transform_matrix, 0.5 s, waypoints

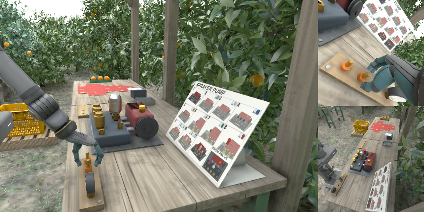R 466 -229 55, 0 0 -100, 98 -18 0, 38, tips 12 14 104, 20 65 105, 5 64 106. Base. Camera 456 -864 412, 35 90 -27, 93 -36 3
matrix: 0.178 0.984 -0.004 0.466 0.984 -0.178 -0.002 -0.229 -0.003 -0.003 -1.000 0.055; gripper: 0.038; thumb: 0.012 0.014 0.104; index: 0.020 0.065 0.105; middle: 0.005 0.064 0.106
base: 0.000 0.000 0.000

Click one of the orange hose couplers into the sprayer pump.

matrix: 0.179 0.984 -0.003 0.467 0.984 -0.179 -0.004 -0.224 -0.004 -0.003 -1.000 0.033; index: 0.020 0.064 0.105; middle: 0.005 0.064 0.105
